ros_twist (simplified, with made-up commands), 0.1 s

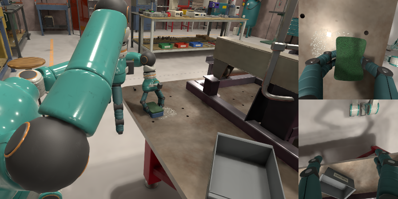R 424 -191 994, 0 0 -100, 0 100 0, 126, tips 0 -75 146, 12 74 147, -12 74 147. L 645 156 781, 9 -28 -96, -96 -27 -1, 44, tips 0 32 146, 12 -29 147, -12 -30 147. Camera 372 -652 1268, 26 85 -46, 96 -27 5

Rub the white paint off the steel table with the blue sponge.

right_twist: {linear: {x: 0.000, y: 0.001, z: 0.000}, angular: {x: 0.00, y: 0.00, z: 0.00}}
right_gripper: {position: 0.126}
right_thumb: {thumb_x: 0.000, thumb_y: 0.000, thumb_z: 0.000}
right_index: {index_x: 0.000, index_y: 0.000, index_z: 0.000}
right_middle: {middle_x: 0.000, middle_y: 0.000, middle_z: 0.000}
left_twist: {linear: {x: 0.036, y: -0.161, z: 0.001}, angular: {x: 0.00, y: 0.00, z: 0.00}}
left_gripper: {position: 0.029}
left_thumb: {thumb_x: 0.000, thumb_y: 0.000, thumb_z: 0.000}
left_index: {index_x: 0.000, index_y: 0.000, index_z: 0.000}
left_middle: {middle_x: 0.000, middle_y: 0.000, middle_z: 0.000}
